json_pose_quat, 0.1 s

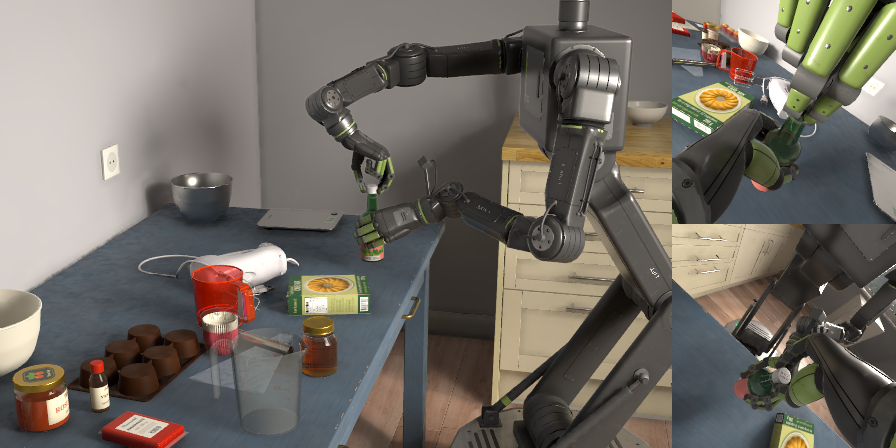R 455 -18 208, -1 0 -100, -100 8 1, 19, tips 14 29 124, 23 62 126, 6 63 126, -10 43 56, -22 42 51. L 467 -33 107, 53 -68 -50, -79 -61 0, 32, tips 16 -19 124, 22 -63 125, 4 -69 125, -12 -73 121, -27 -69 109. Camera 588 2037 753, -2 -96 -29, -100 3 -1
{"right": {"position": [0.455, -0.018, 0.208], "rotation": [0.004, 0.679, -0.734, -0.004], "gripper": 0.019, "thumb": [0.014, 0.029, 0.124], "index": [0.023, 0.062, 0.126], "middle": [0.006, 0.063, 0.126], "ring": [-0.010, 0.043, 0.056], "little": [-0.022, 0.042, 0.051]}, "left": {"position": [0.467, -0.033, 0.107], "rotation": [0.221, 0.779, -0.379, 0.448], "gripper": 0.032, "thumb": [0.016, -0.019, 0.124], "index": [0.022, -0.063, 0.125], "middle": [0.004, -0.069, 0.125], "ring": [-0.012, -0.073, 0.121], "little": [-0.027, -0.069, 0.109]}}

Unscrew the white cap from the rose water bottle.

{"right": {"position": [0.456, -0.017, 0.211], "rotation": [0.004, 0.679, -0.735, -0.003], "gripper": 0.004, "thumb": [0.015, 0.049, 0.117], "index": [0.022, 0.051, 0.122], "middle": [0.006, 0.053, 0.121], "ring": [-0.010, 0.042, 0.056]}, "left": {"position": [0.467, -0.033, 0.108], "rotation": [0.218, 0.780, -0.380, 0.447], "gripper": 0.017, "thumb": [0.018, -0.060, 0.110], "index": [0.021, -0.044, 0.118], "middle": [0.005, -0.056, 0.120], "ring": [-0.012, -0.067, 0.120], "little": [-0.025, -0.066, 0.109]}}
